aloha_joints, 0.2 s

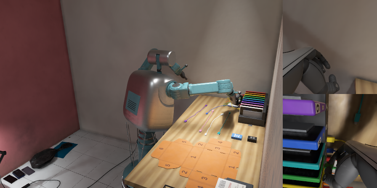R joints 121 49 -121 93 -123 40 79, 727 -322 84, 98 -13 -16, -13 20 -97, 2, tips 17 35 107, 18 58 108, 6 45 63. L joints 141 31 -112 129 -113 96 -7, 548 153 189, 57 -25 -79, -40 -92 0, 10, tips 17 -29 106, 17 -65 108, 6 -43 74. Torso joints 154. Base. Camera -854 -1411 804, 47 81 -34, 85 -52 -5
[2.458, 0.547, -1.957, 2.248, -1.975, 1.673, -0.121, 0.11, 0.017, -0.029, 0.106, 0.017, -0.065, 0.108, 0.006, -0.043, 0.074, 2.114, 0.849, -2.118, 1.619, -2.139, 0.702, 1.378, 0.02, 0.017, 0.035, 0.107, 0.018, 0.058, 0.108, 0.006, 0.045, 0.063, 0.154, 0.000, 0.000, 0.000]

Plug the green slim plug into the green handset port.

[2.457, 0.542, -1.957, 2.243, -1.974, 1.673, -0.122, 0.11, 0.017, -0.029, 0.106, 0.017, -0.065, 0.108, 0.006, -0.043, 0.075, 2.117, 0.833, -2.163, 1.624, -2.260, 0.716, 1.446, 0.00, 0.022, 0.060, 0.089, 0.024, 0.033, 0.089, 0.006, 0.045, 0.063, 0.154, 0.000, 0.000, 0.000]
